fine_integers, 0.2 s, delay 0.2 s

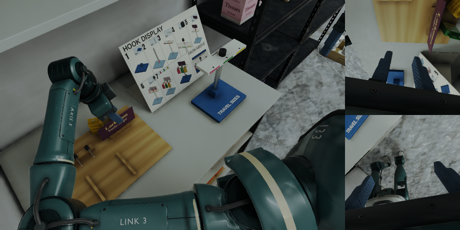R 351 -224 376, 0 0 -100, 0 -100 0, 110. L 419 433 234, 7 -29 -96, 97 25 0, 37. Base. Camera 3 365 756, 56 -15 -81, -28 -96 -2
35079,-22417,37615,-31410,-1,-17,11000,41852,43303,23416,17663,22907,-2678,3745,0,0,0

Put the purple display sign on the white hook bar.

35107,-22421,37600,-31414,-2,-6,11000,48486,46745,17549,14990,24047,-2655,3744,-1,-9,0
